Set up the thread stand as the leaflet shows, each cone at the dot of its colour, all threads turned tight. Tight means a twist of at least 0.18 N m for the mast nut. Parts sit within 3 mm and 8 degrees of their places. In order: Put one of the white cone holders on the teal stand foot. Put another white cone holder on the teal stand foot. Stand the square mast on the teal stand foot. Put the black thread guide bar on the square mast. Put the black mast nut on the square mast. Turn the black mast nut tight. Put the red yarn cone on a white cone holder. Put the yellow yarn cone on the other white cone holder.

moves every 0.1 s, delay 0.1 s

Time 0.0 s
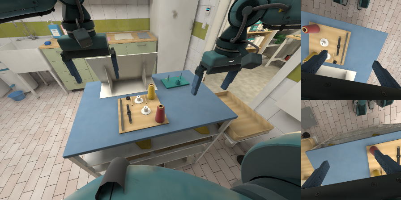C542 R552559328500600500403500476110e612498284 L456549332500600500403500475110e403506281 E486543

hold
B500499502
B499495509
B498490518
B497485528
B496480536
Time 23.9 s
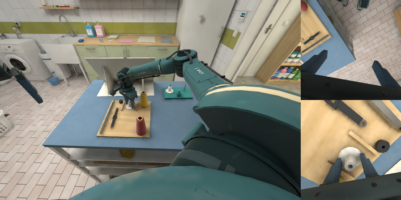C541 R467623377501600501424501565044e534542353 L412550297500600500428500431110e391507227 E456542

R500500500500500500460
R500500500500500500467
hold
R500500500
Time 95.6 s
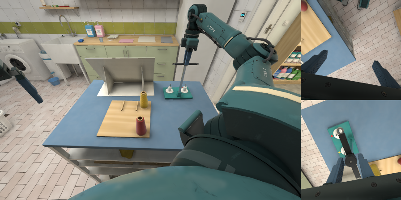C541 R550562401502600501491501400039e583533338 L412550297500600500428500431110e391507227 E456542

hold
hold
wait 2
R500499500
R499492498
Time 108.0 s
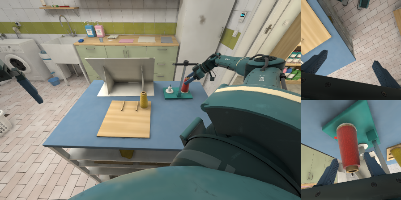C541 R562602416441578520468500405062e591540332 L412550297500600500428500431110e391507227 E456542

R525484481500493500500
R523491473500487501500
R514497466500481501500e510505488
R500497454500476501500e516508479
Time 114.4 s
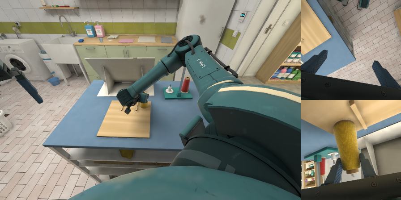C541 R490605381530556577407501536040e535530352 L412550297500600500428500431110e391507227 E456542

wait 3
R500499500
R500492500
R502484502
R509479507501502500500
R519478514501504500500
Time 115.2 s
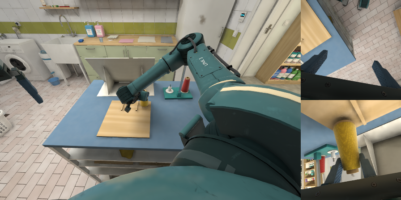C541 R491601382530556577407501536040e536529352 L412550297500600500428500431110e391507227 E456542

R531481523502508499500
R541484530503512499500
R547486535505515498500e530505497
R549486537505517498500e527509497
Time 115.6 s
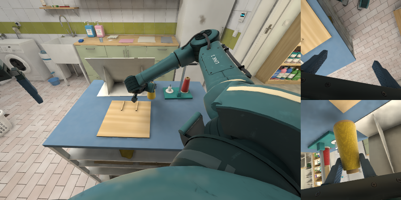C541 R505593392541553574412500548040e547526351 L412550297500600500428500431110e391507227 E456542

R550486536504518497500e523505496
R550485536504517497500e518502496
R544487532504514497500e512501497
R536489527503511498500
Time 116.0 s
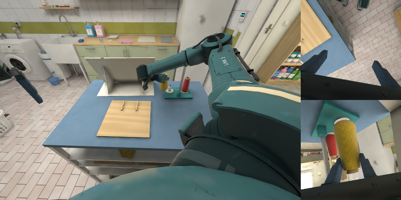C541 R526587408560547565427500568040e556528350 L412550297500600500428500431110e391507227 E456542

R526492520502507499500
R517494513501504499500e509507498
R509497506e506507499
hold
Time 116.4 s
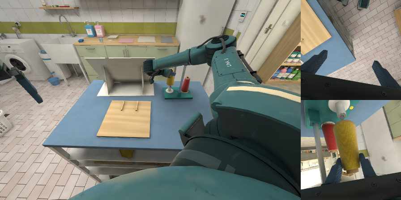C541 R536584415567544559434500575040e560530349 L412550297500600500428500431110e391507227 E456542

hold
hold
hold
R497504500501500499500
R496509500501500498500
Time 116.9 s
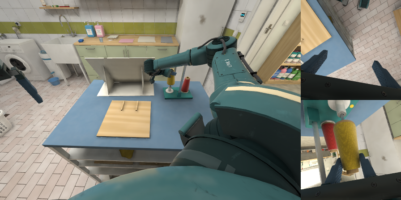C541 R536584415567544560434500575040e560530349 L412550297500600500428500431110e391507227 E456542

R496513499501500498500
R498514499
R499513499
R499511499
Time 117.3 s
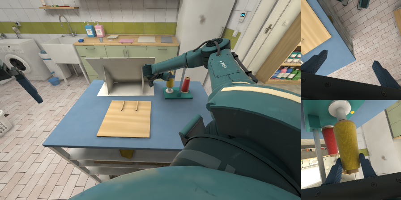C541 R535590415568542560434500575040e557532350 L412550297500600500428500431110e391507227 E456542

R499507499
R499504500
R501502501
R502501502
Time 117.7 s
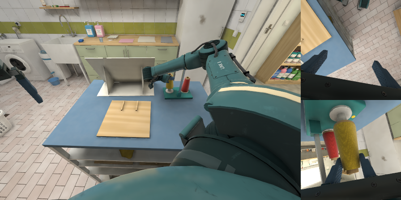C541 R534592415568542560434500575040e556533351 L412550297500600500428500431110e391507227 E456542

R503500502
R503500502
R503501503498500502500
R503501504496500504500
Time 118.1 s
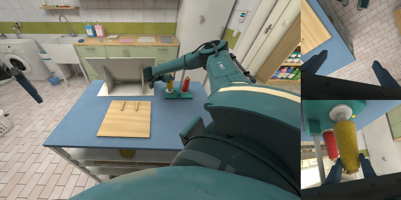C541 R535593416568542560434500575040e557533350 L412550297500600500428500431110e391507227 E456542

R503502504495500506500
R503503503496500507500
R502504502497500505500
R500505501497499504500
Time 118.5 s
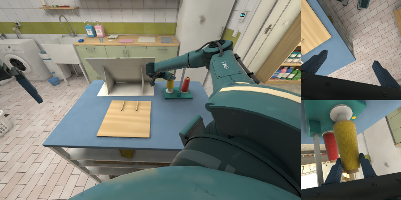C541 R537593417565551556434500575040e559533350 L412550297500600500428500431110e391507227 E456542

R499508501
R500510500
R500511500
hold
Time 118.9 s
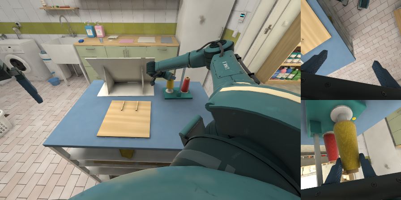C541 R537593418564553556434501575040e560533350 L412550297500600500428500431110e391507227 E456542

hold
R501511501499500502500
R501509501
R500500501
R500490500
R499482499
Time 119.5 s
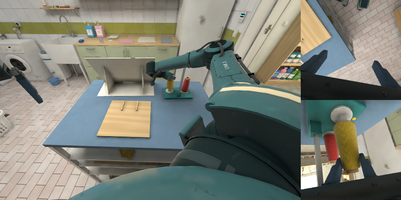C541 R537593417564553556434501575040e560533350 L412550297500600500428500431110e391507227 E456542

R499478498501500500500
R498485498503500497500
R497491498505500494500
R496495497506500493500
